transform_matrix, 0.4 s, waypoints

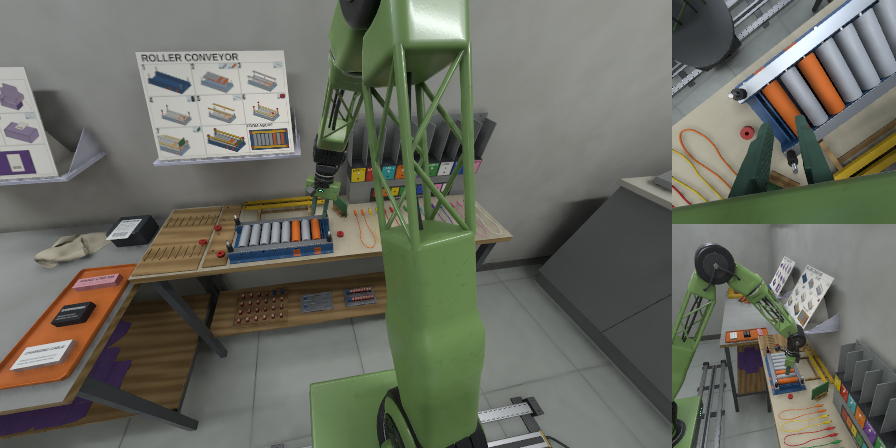R 660 152 104, -12 19 -97, 37 92 13, 29. Base. Camera 23 182 627, 74 -11 -66, -15 -99 0
matrix: -0.919 0.374 -0.124 0.660 0.347 0.918 0.193 0.152 0.185 0.134 -0.973 0.104; gripper: 0.029
base: 0.000 0.000 0.000

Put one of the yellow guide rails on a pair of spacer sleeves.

matrix: -0.693 0.701 -0.167 0.728 0.603 0.691 0.399 0.195 0.395 0.176 -0.901 0.084
